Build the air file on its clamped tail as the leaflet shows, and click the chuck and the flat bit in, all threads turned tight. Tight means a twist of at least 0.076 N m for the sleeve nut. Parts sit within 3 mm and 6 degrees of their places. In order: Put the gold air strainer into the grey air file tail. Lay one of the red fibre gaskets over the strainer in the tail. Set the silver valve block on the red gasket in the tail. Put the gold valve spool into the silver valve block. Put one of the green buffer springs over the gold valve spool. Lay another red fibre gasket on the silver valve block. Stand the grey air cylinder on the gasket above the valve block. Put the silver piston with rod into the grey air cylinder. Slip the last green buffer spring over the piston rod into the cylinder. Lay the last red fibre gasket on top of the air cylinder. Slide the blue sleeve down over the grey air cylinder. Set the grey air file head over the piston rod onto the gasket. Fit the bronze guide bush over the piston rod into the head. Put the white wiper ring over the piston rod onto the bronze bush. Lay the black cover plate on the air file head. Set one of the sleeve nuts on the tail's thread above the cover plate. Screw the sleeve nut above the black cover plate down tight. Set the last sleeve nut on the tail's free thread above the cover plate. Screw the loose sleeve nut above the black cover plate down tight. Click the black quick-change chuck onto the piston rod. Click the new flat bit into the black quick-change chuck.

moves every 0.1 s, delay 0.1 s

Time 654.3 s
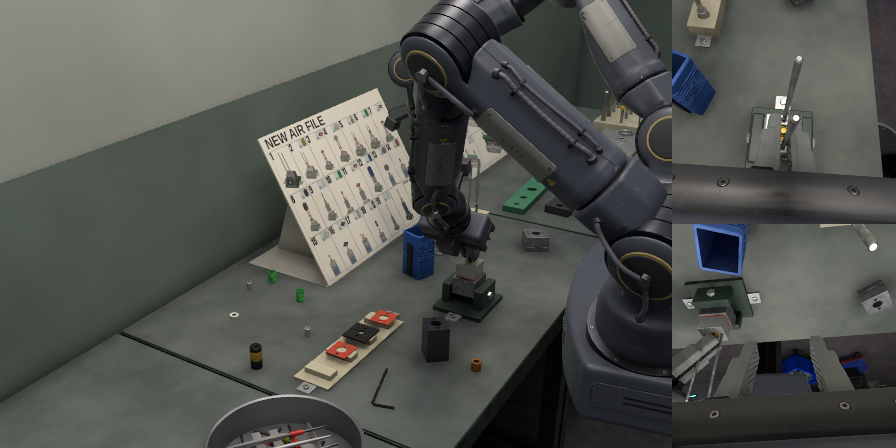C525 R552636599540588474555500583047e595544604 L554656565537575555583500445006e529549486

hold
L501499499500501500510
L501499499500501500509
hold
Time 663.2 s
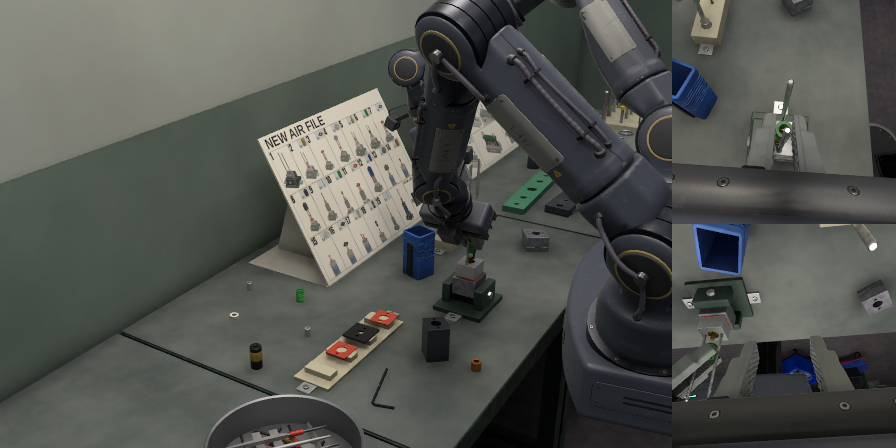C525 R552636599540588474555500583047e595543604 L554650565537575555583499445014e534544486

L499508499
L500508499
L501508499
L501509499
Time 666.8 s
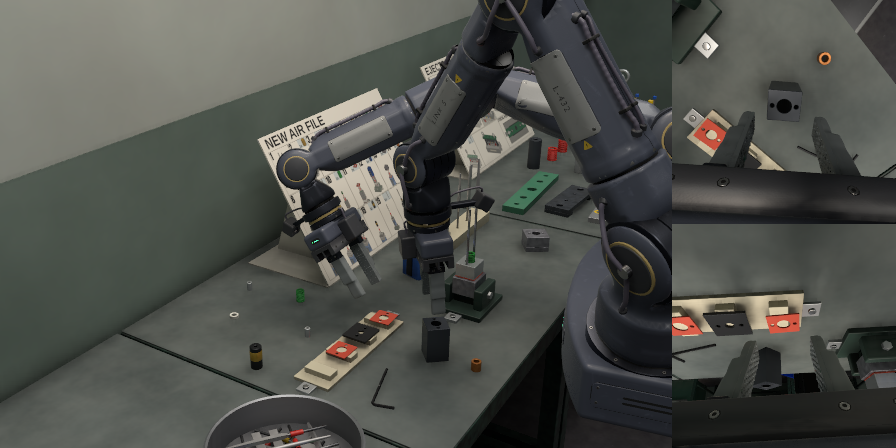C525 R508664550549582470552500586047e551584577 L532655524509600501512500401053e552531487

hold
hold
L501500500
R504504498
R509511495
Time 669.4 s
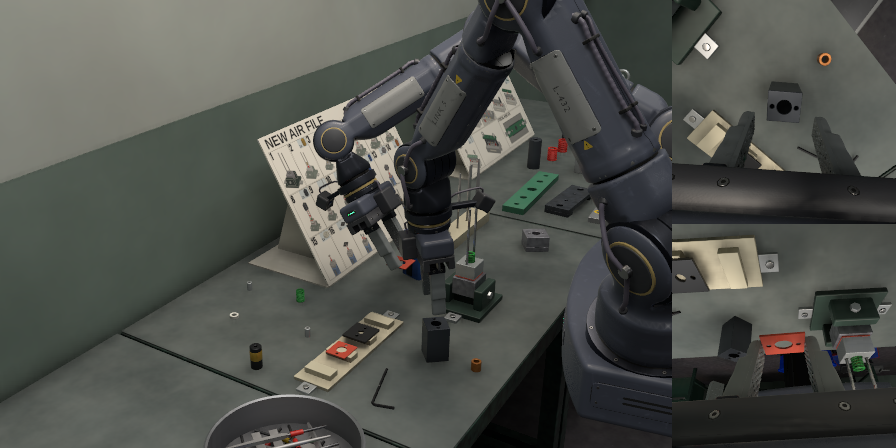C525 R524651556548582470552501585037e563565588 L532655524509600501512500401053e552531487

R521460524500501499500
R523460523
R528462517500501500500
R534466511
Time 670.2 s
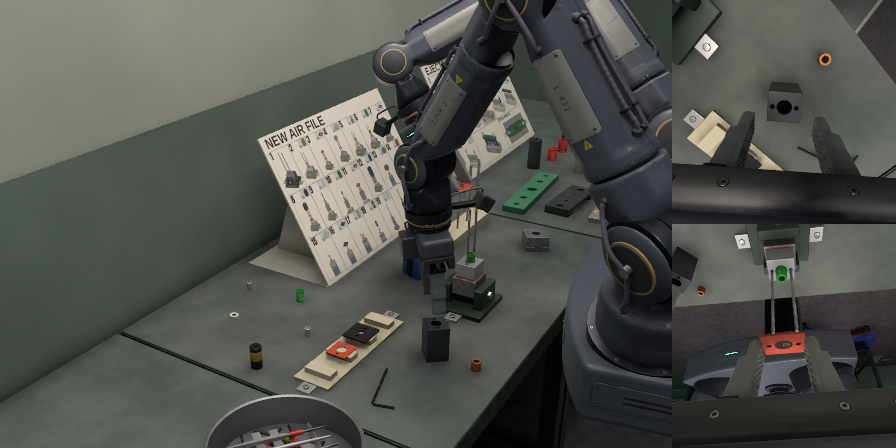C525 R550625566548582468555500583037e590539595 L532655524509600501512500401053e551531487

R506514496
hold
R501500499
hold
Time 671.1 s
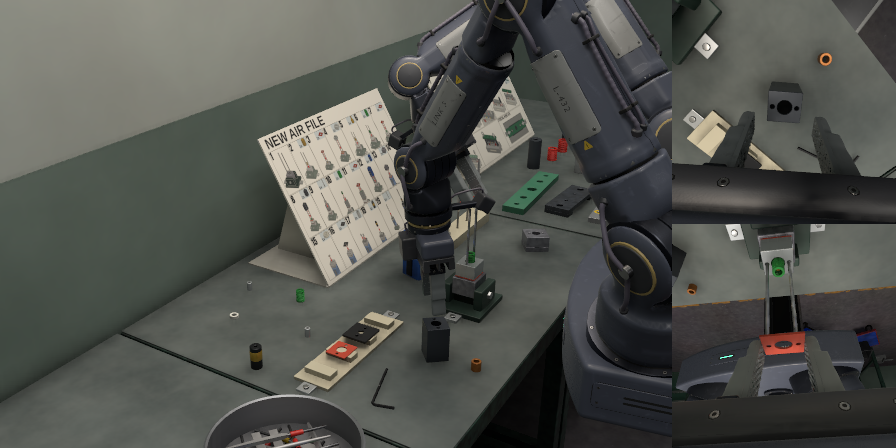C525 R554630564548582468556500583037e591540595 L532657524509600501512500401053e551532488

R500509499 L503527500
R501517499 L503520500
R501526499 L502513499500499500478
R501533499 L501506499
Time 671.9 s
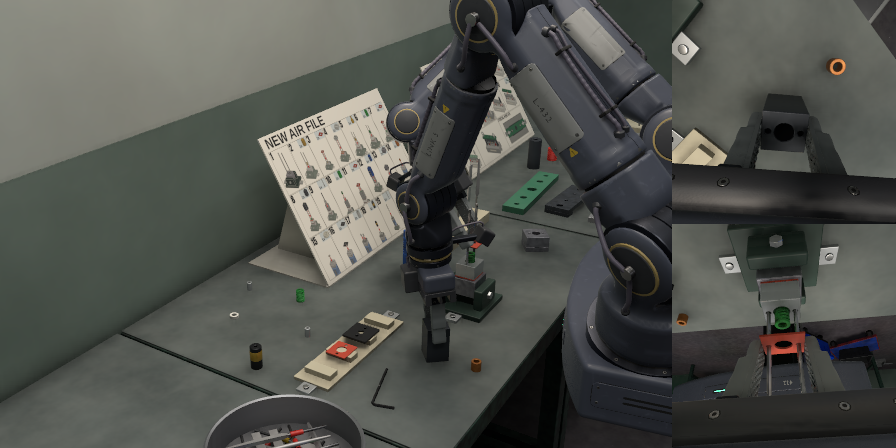C525 R554650563548581468555500583037e581549598 L533669524509600501513500401038e545539496

R501512499500500500510
R500505499 L501499500500500501490
hold
R501500500
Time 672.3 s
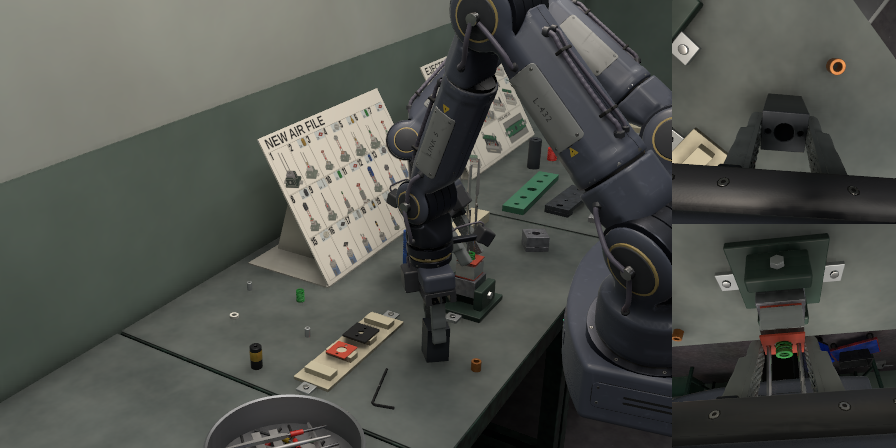C525 R554657563549581468555500583037e578553599 L533669524509600501513500401038e546539496

hold
hold
hold
hold
R490492507500500501500 L500485500
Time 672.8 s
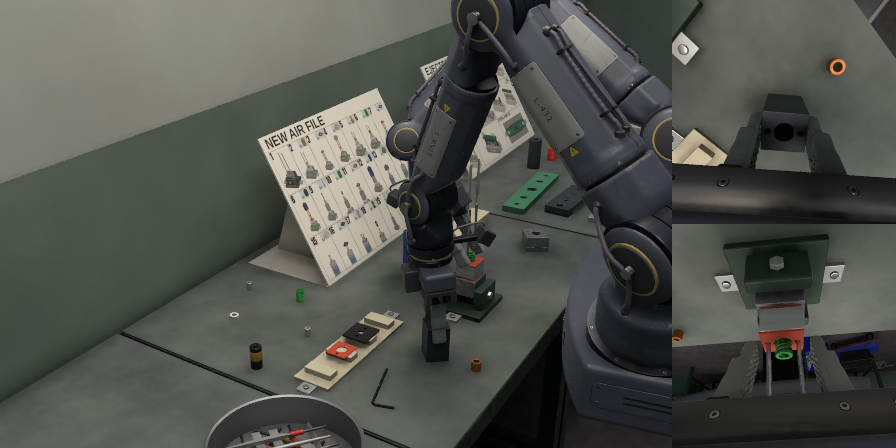C525 R554657563548581468555500583047e578553599 L533669524509600501513500401038e546539496

R481484517 L501470502500501500500
R485482531501500503500 L505461509500505500500
R493484544502500504476 L509457517500510500500
R496484551503501505500 L511455523500513500500
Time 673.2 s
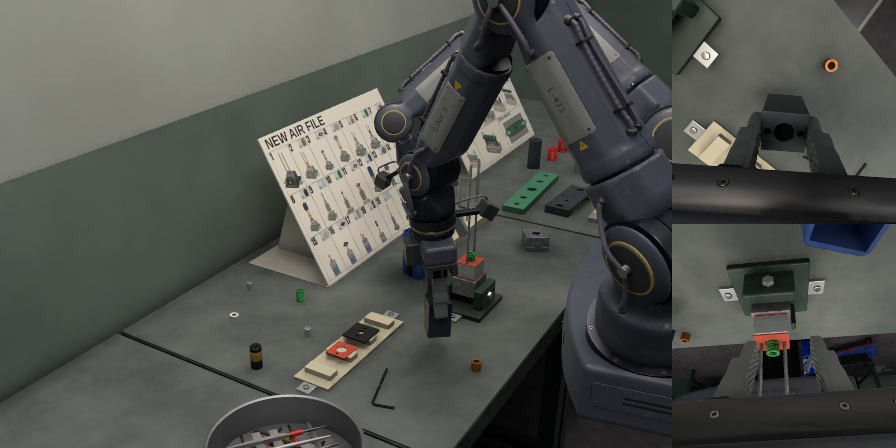C525 R548651574546583469555501583047e580552600 L535657527509600500507500400038e551533491

R497485551503501506500e519495514 L512457526500514500500
R498485550503500506500 L512459527500515500500
R498485551503500506500 L512458527500515500500
R498485551503500505500 L513458526501515500500
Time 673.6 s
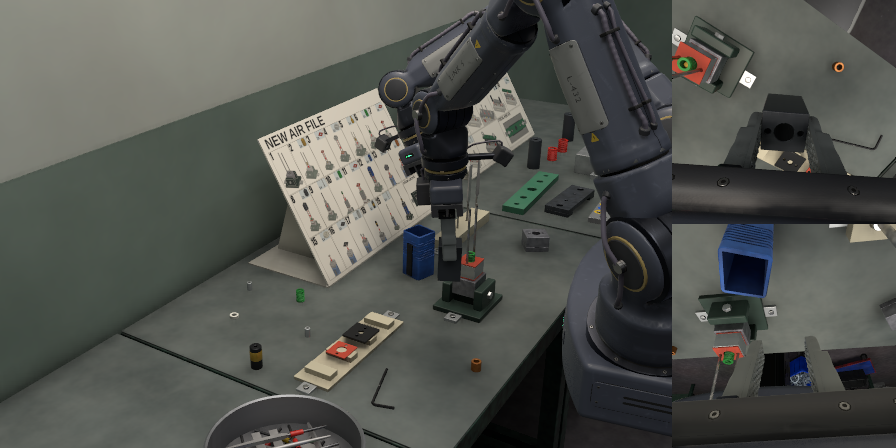C525 R547644597538588472556502583030e589549605 L540638538508600498485499401038e559527487

R497486551503500505500 L513458526501515500500
R497485551503500506500 L513459528500516500500
R499487547503500505500 L514463530500516500500
R502499534503500504500 L516470535501516500500
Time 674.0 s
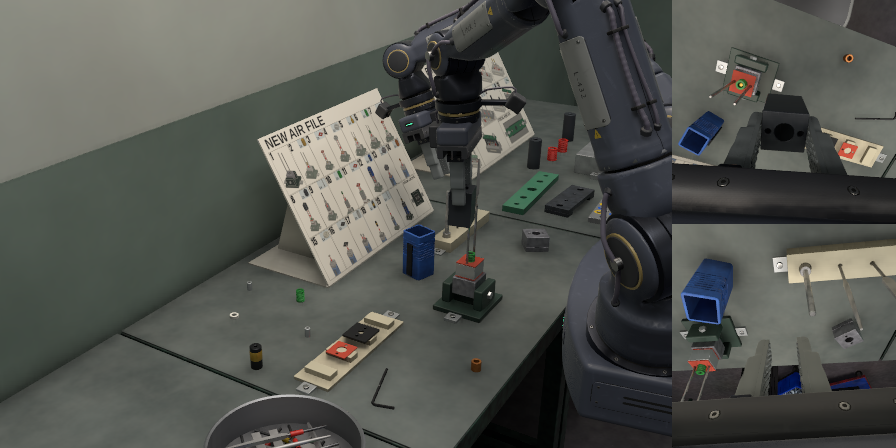C525 R547638620531592476556503583023e594549609 L546621550508600496462499408038e564525486

R504510517 L517481537501515500500
R503510505501500501500 L513500527500510500500
L507514514500505500500
R501499498 L503512504
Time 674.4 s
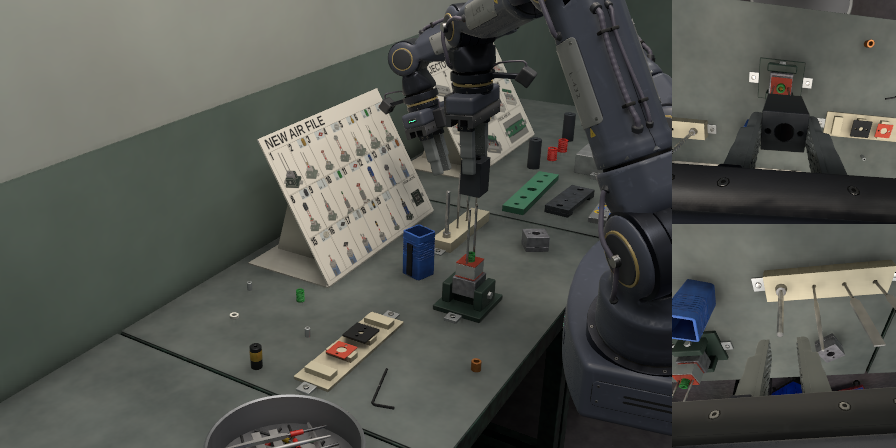C525 R548641628528593477556503583023e596551611 L553617564507600495446499416038e565528495

hold
hold
hold
L500503498
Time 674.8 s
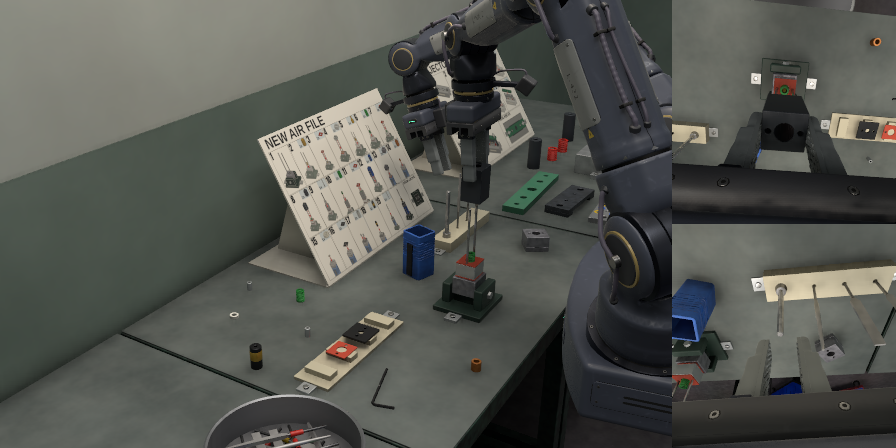C525 R548641628528593478556503583023e596550611 L553619564507600495445500416038e565529497

L499507497500501500500
L499508497
L500506498
L501503498
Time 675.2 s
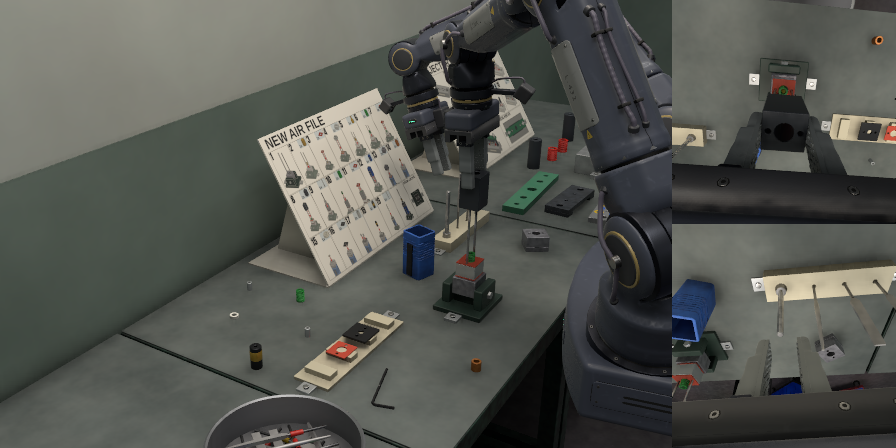C525 R548641628528593478556503583023e596550611 L553622564507600495444500417038e564530498

hold
hold
hold
R503508496 L501511499
R505517493 L501525499
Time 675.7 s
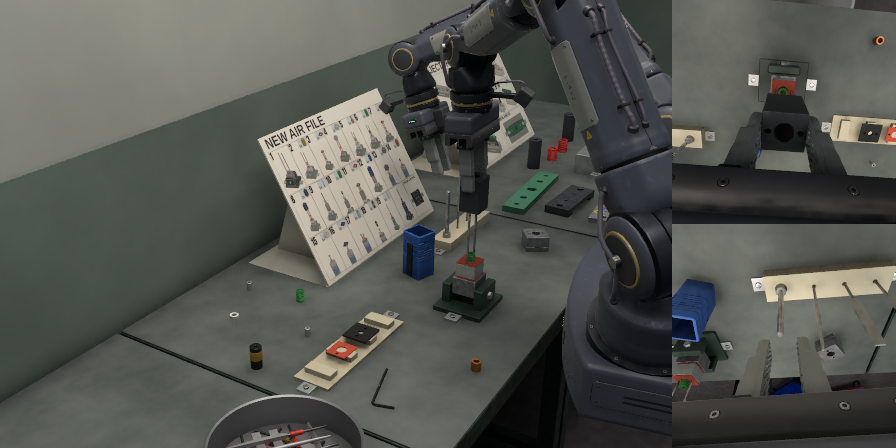C525 R548641628528593478556503583023e596550611 L553623564507600495444500417038e564530498

R507523492500500499500 L500534499
R507522493 L500535498
R506518494 L501533498
R505511496500500501477 L501526498
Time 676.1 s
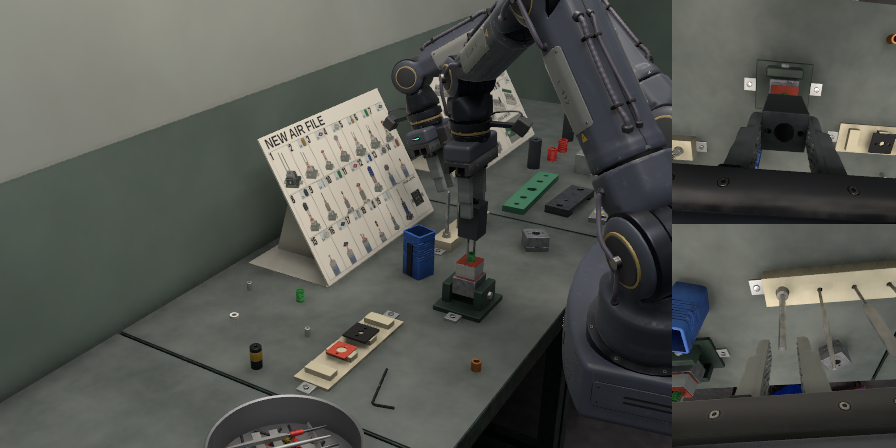C525 R550650625529593478556503583023e595553613 L553638564507600495444500417038e562534504

R503505498 L500517499
R501501499 L501512498500500500510
L501505498500500500509
hold
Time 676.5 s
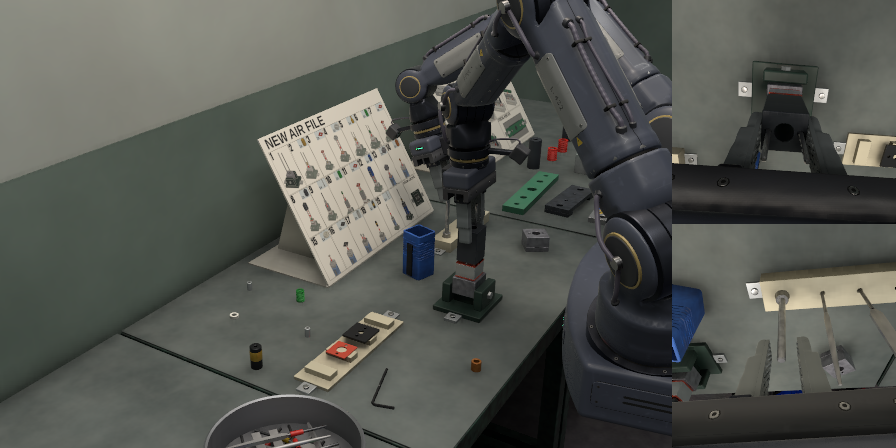C525 R551653624528593477556503583018e595553613 L553647564507600495444500417038e561538508

hold
hold
L500500499
hold
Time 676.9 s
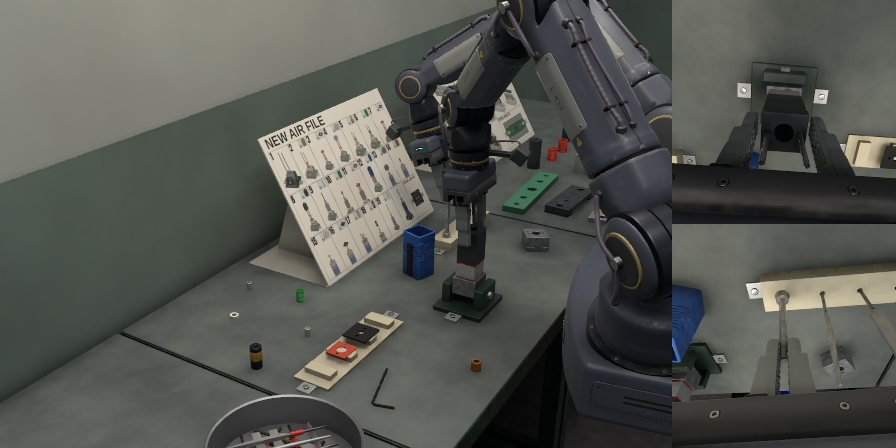C525 R551653624528593477556503583007e595553613 L553647564507600495444500417047e561538508

hold
hold
R501485499 L492487503
R501471498e509489496 L482476506
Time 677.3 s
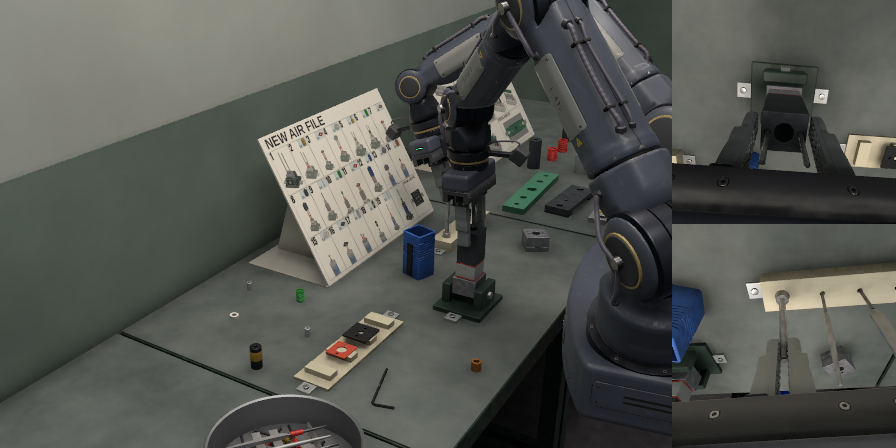C525 R551653624528593477556503583007e595553613 L552647564507600494444499417047e560538508

R501462490501500500500e512483492 L470477496
R502462480 L462485481
R502462470 L464490466
R503463464 L473494455
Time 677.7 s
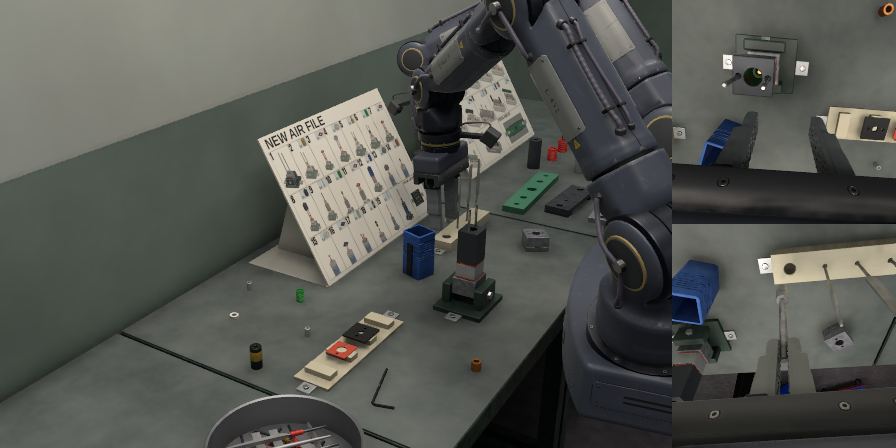C525 R551637619528593478556502583007e600546609 L538639561507600495444500417047e556537503

R503465462 L487496449
R503465462501500500500 L498498445
R503465461 L505499444
R504465461 L508499446
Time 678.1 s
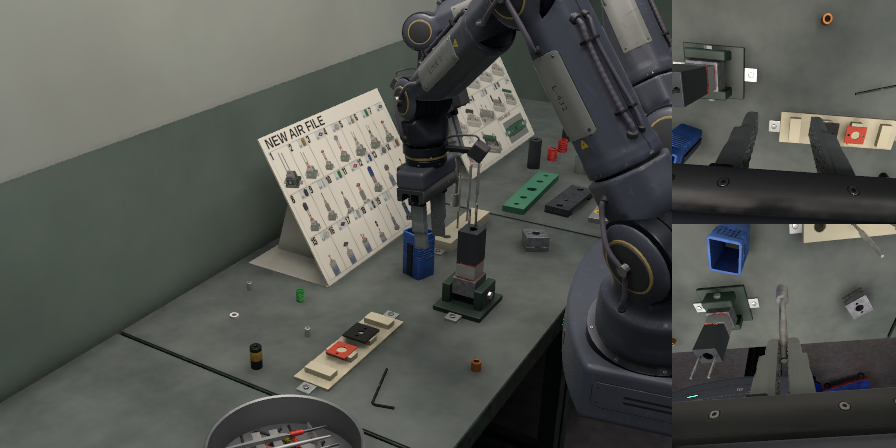C525 R552622602528594479556501583007e605536601 L533638539507600495444500417047e553531488

R503465461 L507499454
R503466461 L506499465
R503469459500500500500 L504499480
R504474457 L502500493500500500500
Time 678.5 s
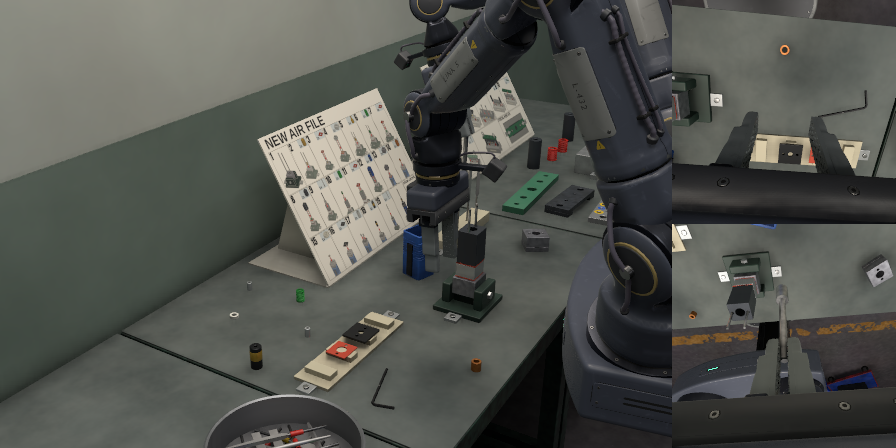C525 R553607585528594480556501583007e611530594 L535638521507600495444500417047e556525474

R504483454501500500500
R504493453
R503512466
R502528482
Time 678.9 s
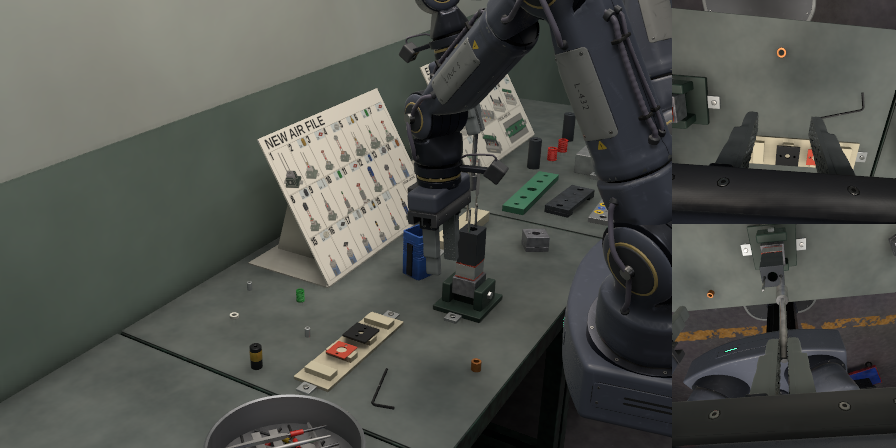C525 R553602566528594481556500583007e612527589 L535638520507600495444500417047e557525473

R501533494
R501528499
R501515500
R501504500
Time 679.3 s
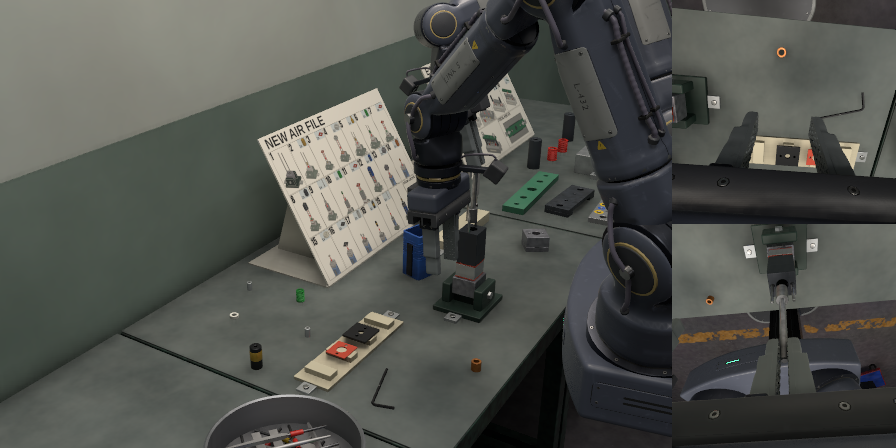C525 R553615563528594480556500583007e607528589 L535638520507600495444500417047e557525473

hold
hold
R501503500
R501508500
R501512500
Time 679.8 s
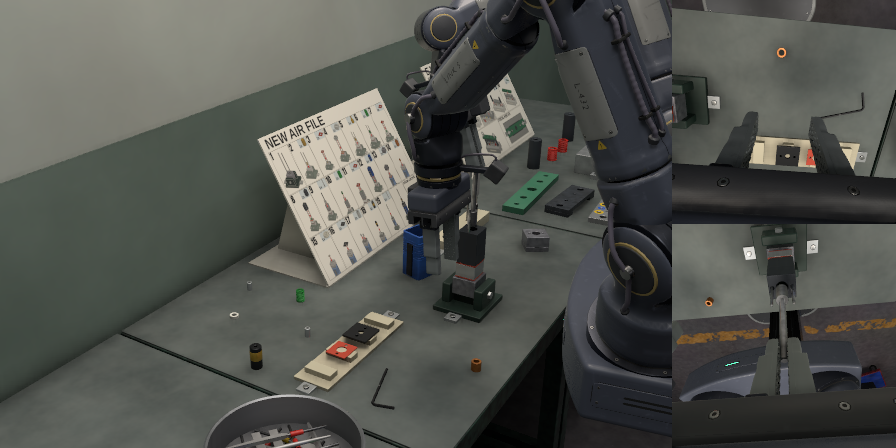C525 R553616564528594481556500583007e607529589 L535638520507600495444500417047e557525473

R501514499e492505505
R500521499
R500527500
R501524499
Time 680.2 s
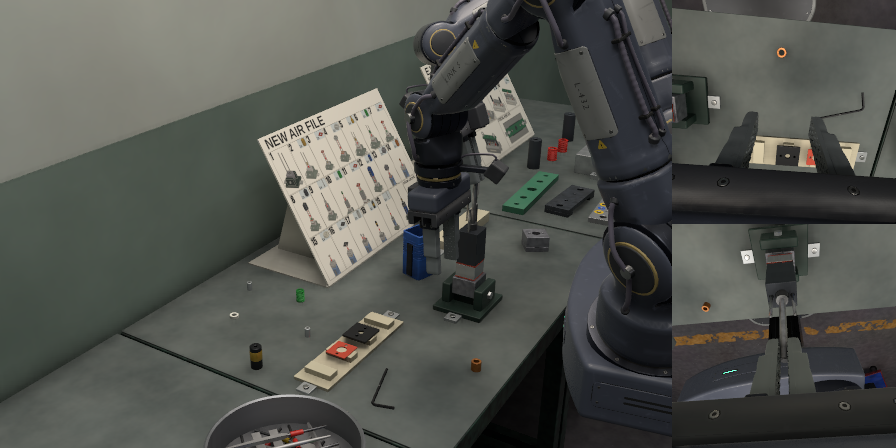C525 R553623564529594481556500583007e604530591 L535638520507600495444500417047e557525473

R501516499
R501508499
hold
hold
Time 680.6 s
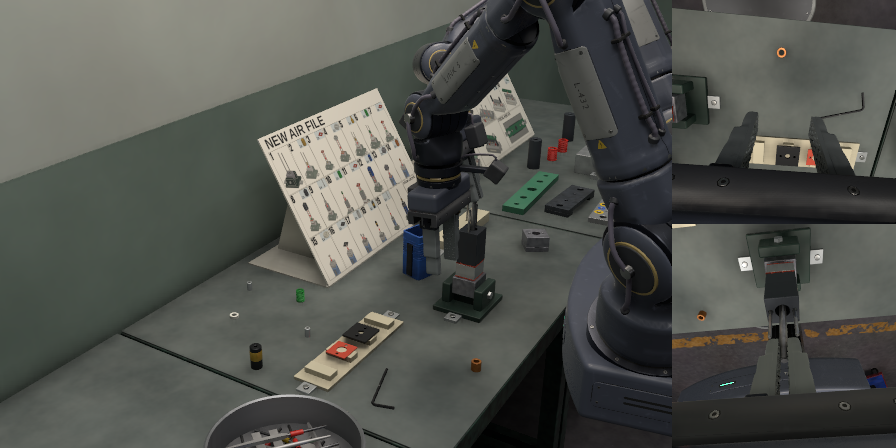C525 R553629564529594480556500583007e601532592 L535638520507600495444500417047e557525473

R501502499500500500510
R501500500
hold
hold
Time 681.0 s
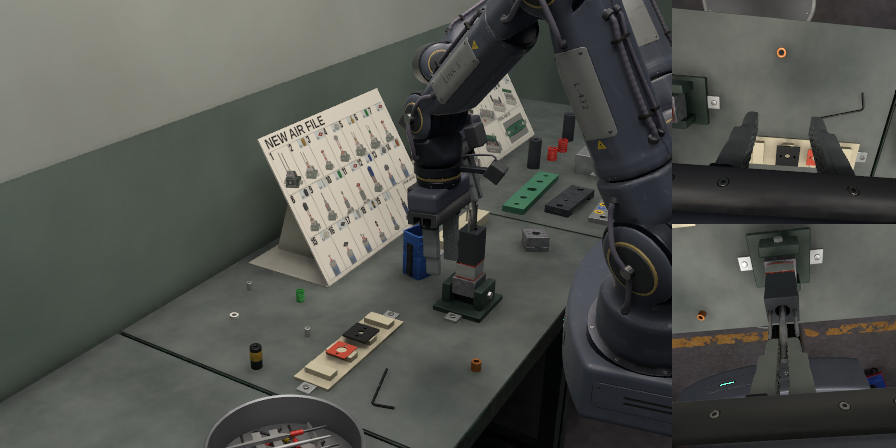C525 R553629564529594480556500583009e601532592 L535638520507600495444500417047e557525473

R501499499
hold
hold
hold
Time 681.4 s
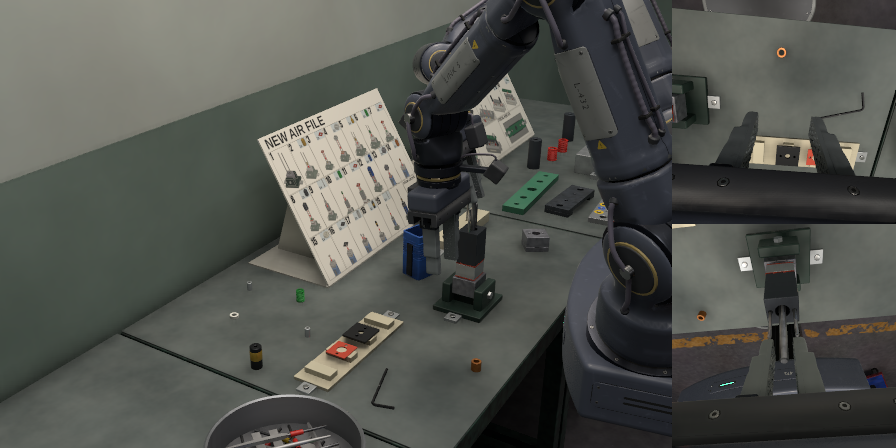C525 R553629564529594480556500583017e601532592 L535638520507600495444500417047e557525473

hold
hold
hold
hold
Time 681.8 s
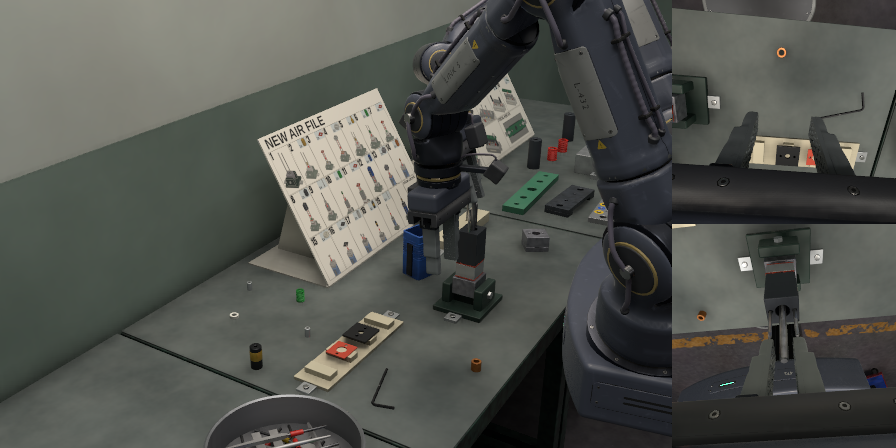C525 R553629564529594480556500583017e601532592 L535638520507600495444500417047e557525473

hold
hold
hold
hold
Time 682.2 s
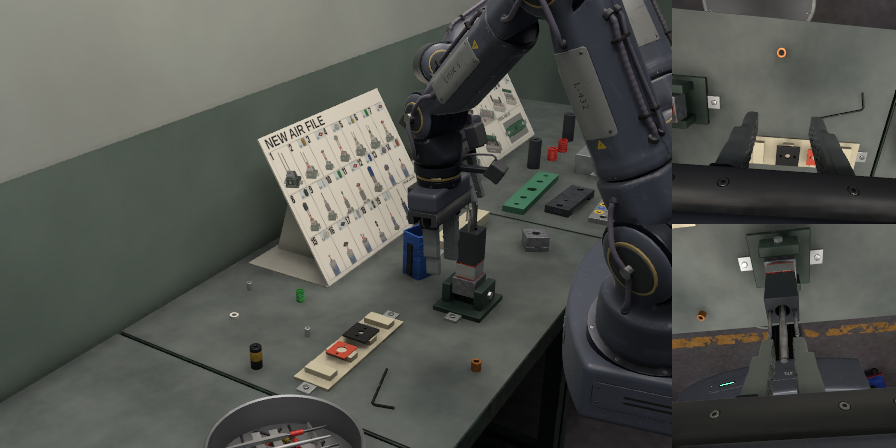C525 R553629564529594480556500583017e601532592 L535638520507600495444500417047e557525473

hold
hold
hold
hold
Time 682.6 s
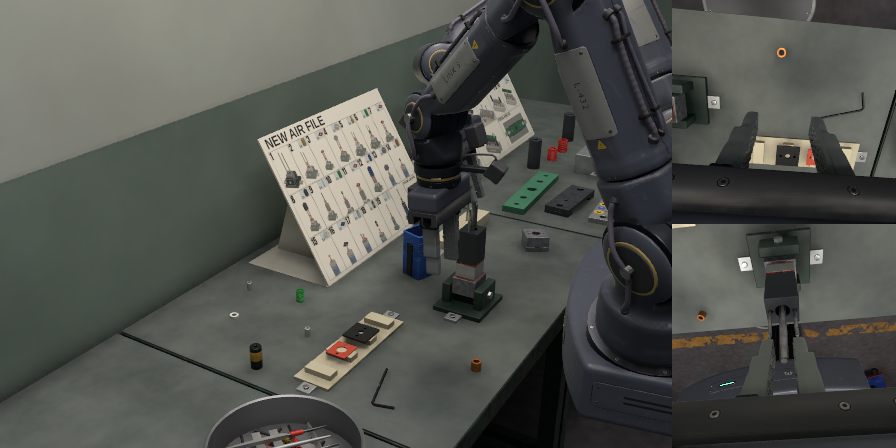C525 R553629564529594480556500583017e601532592 L535638520507600495444500417047e557525473

hold
hold
hold
hold
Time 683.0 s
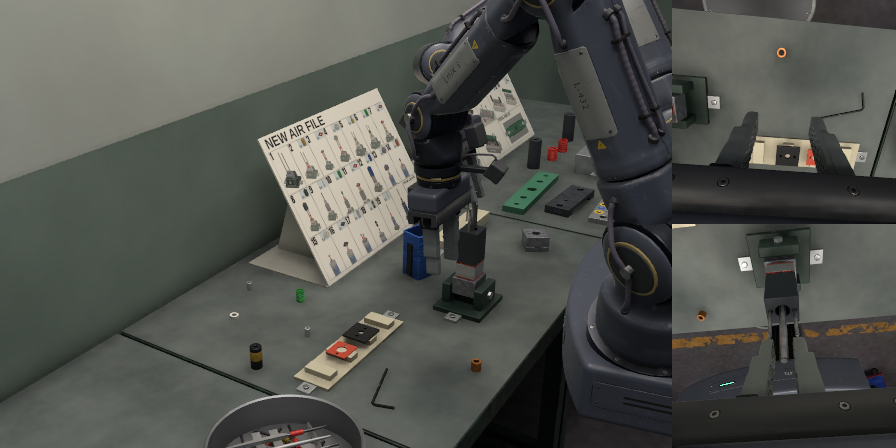C525 R553629564529594480556500583017e601532592 L535638520507600495444500417047e557525473

hold
hold
hold
hold
hold
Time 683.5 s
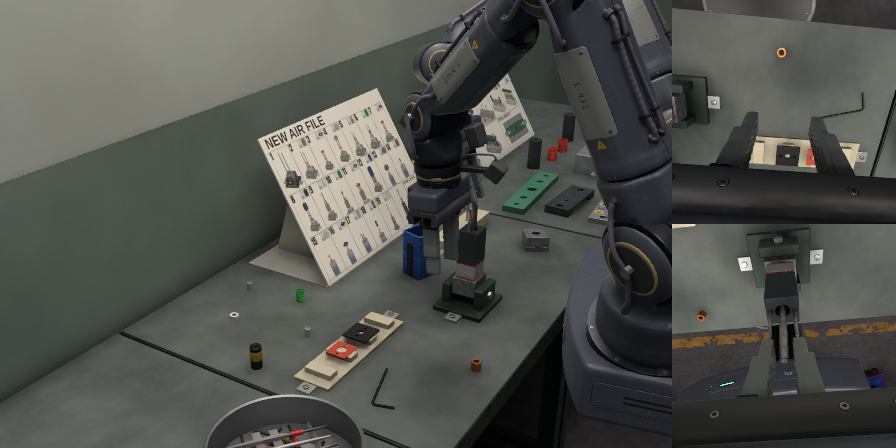C525 R553629564529594480556500583017e601532592 L535638520507600495444500417047e557525473

hold
hold
hold
hold
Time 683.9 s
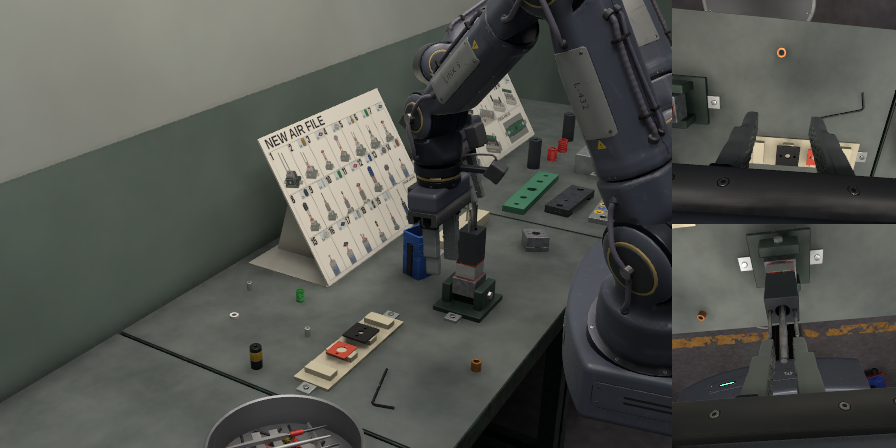C525 R553629564529594480556500583017e601532592 L535638520507600495444500417047e557525473

hold
R489492506500499500500
R478487512500497501500
R477494509500491501500
R481503502501484500513
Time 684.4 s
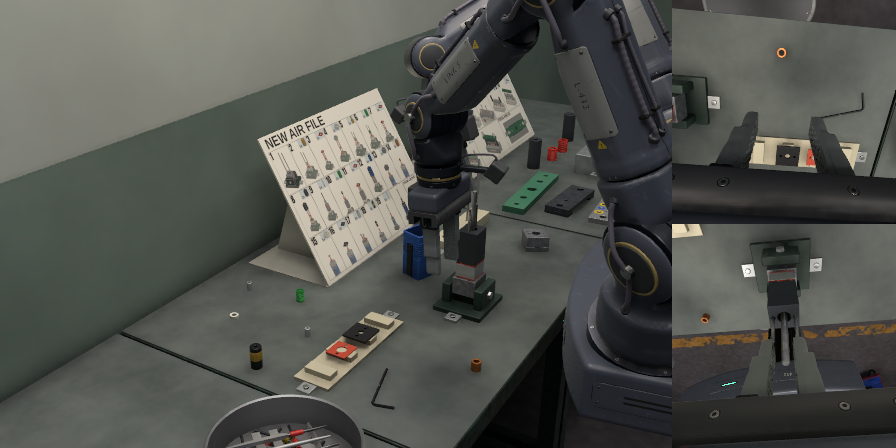C525 R548626567528594481554501584017e599533592 L535638520507600495444500417047e557525473

R482507499501481501500
R482508499500481501500
R483508499500481501500
R483509499500481501500
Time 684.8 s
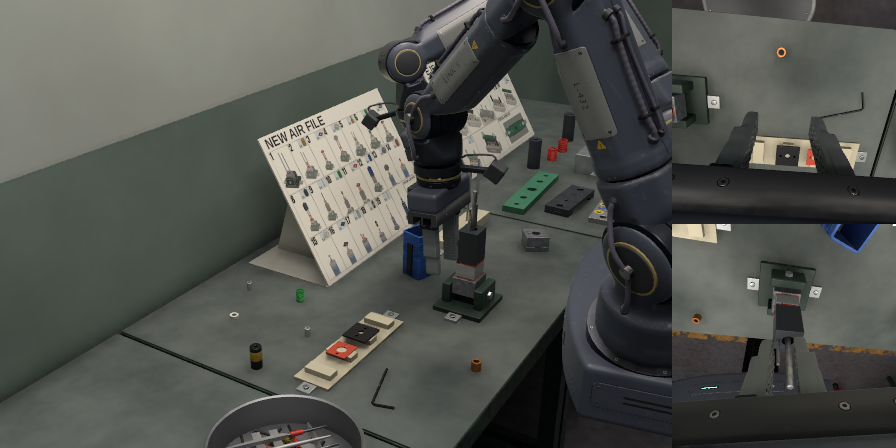C525 R540629568532594489531500595025e589538592 L535638520507600495444500417047e557525473

R483508499501482501500
R482508499501482501500
R482508499500481501500
R483508500500481501500
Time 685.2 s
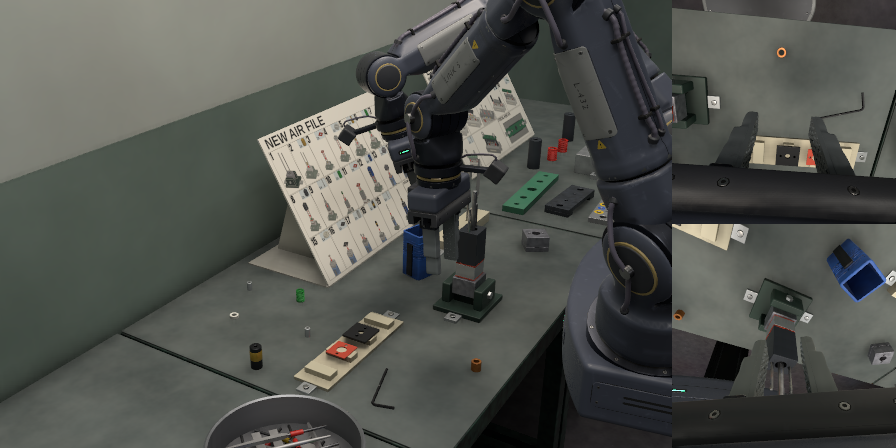C525 R532633568533595499503500600030e580544590 L535638520507600495444500417047e557525473

R483508500500481501500
R482508499500481501500e485515497
R482509499500482501500
R482509500500482501500
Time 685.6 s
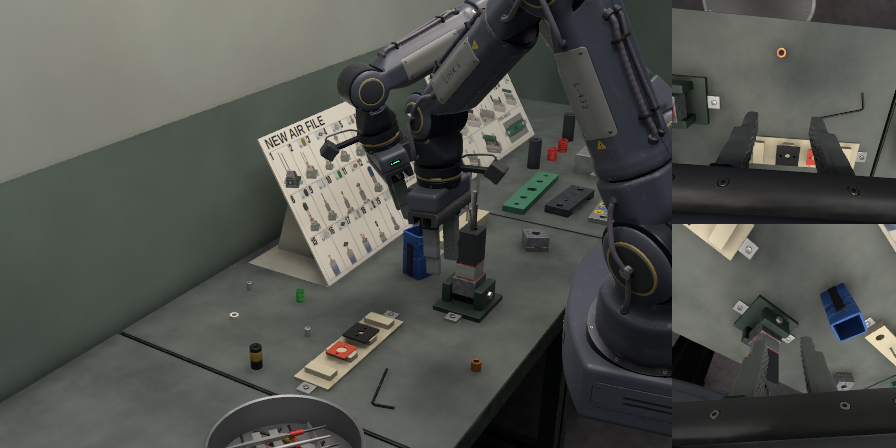C525 R524636568531595508474500596030e573549588 L535638520507600495444500417047e557525473

R482508499500481502500
R482508499499481502500
R481508499499481501500
R482508499500482501500
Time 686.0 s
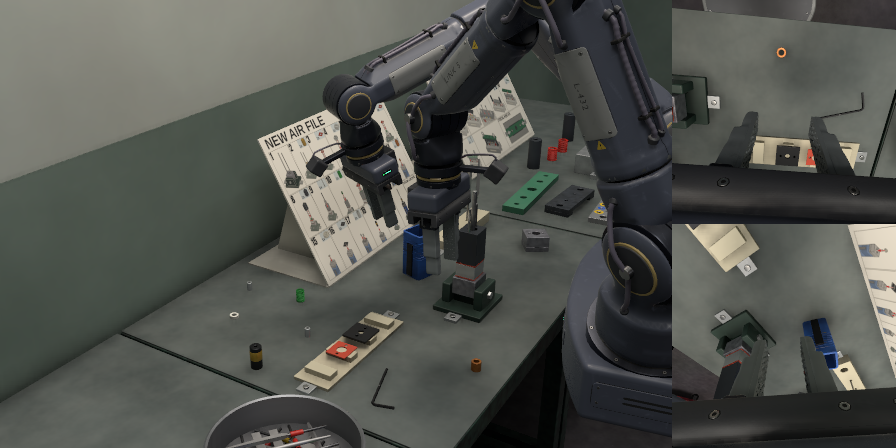C525 R515641568526595515447500585030e568555586 L535638520507600495444500417047e557525473

R482508499500481501500
R482507499500482501500
R482508499500482501500 L501499500
R481508498499481501500
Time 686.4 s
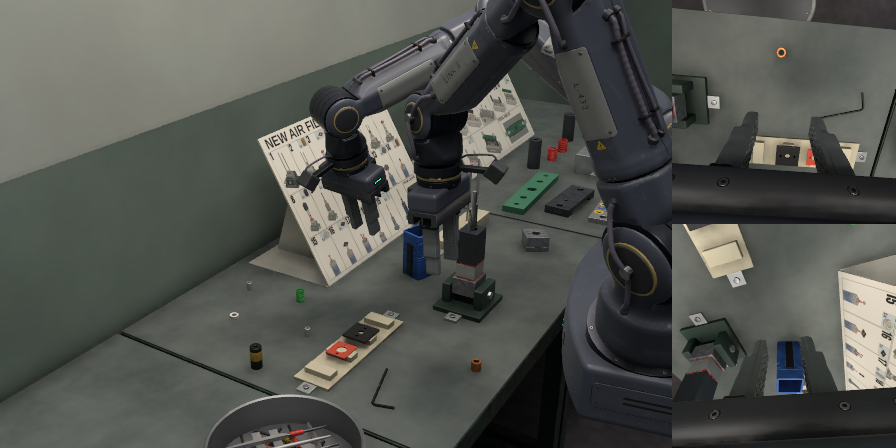C525 R507644568520596521426500567030e563559583 L535638520507600495444500417047e557525473

R481508498499481501500
R481508498500481501500
R481508499500481501500
R482508498499482500500
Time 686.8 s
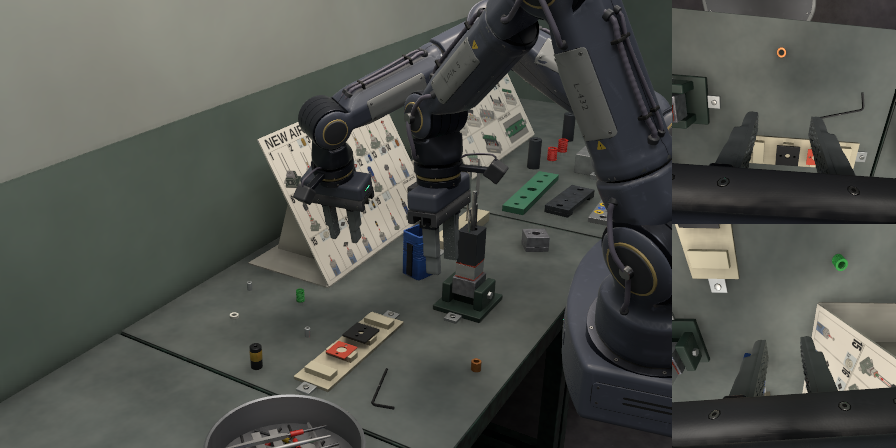C525 R498648568512596525410500543030e559564580 L535638520507600495444500417047e557525473

R482508498499481500500
R481508498499481501500
R481508498499481501500
R481508498500481501500
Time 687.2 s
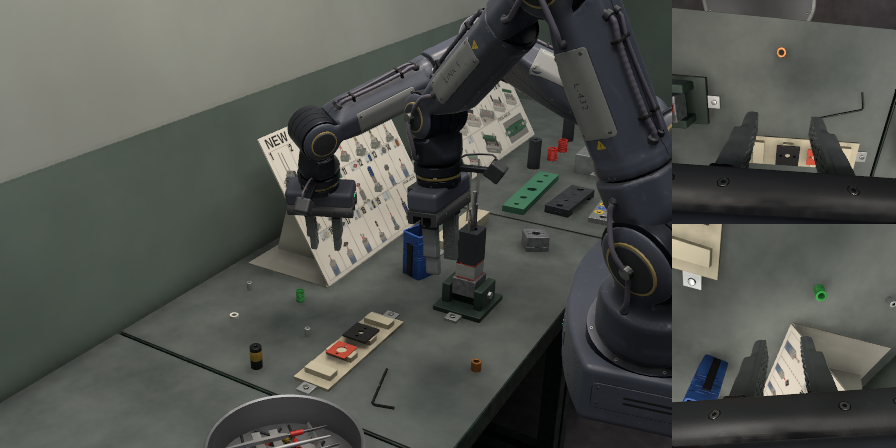C525 R489652568505596526401501516030e556570578 L535638520507600495444500417047e557525473

R481508498500482501500
R483509498499483500500e494517499
R487515501499487500500
R492521504500492501500
